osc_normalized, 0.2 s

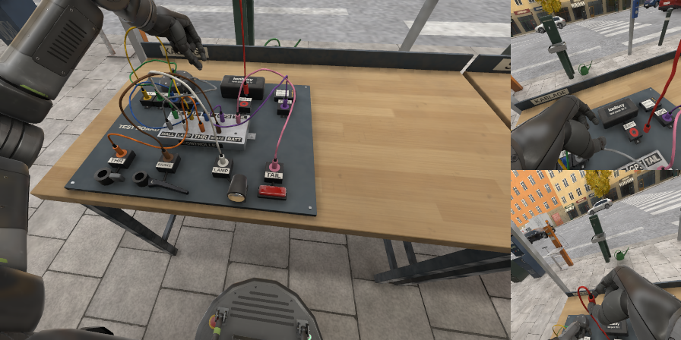R 638 65 483, 14 83 -54, 99 -17 0, 1, tips 14 35 124, 16 58 126, 7 44 66, -10 42 58, -21 41 53. L 651 222 165, 0 -42 -91, -100 0 0, 13, tips 15 -27 125, 15 -67 125, 6 -44 75, -10 -40 66, -21 -39 60. Base. Camera 151 12 418, 56 9 -82, 12 -99 -2

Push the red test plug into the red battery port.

[0.008, 0.009, 0.046, 0.007, -0.004, -0.011, 1.00, 0.000, 0.000, 0.000, 0.000, 0.000, 0.000, 0.000, 0.000, 0.000, 0.000, 0.000, 0.000, 0.000, 0.000, 0.000, 0.000, 0.000, 0.000, 0.000, 0.000, 0.000, 0.73, 0.000, 0.000, 0.000, 0.000, 0.000, 0.000, 0.000, 0.000, 0.000, 0.000, 0.000, 0.000, 0.000, 0.000, 0.000, 0.000, 0.000, 0.000]
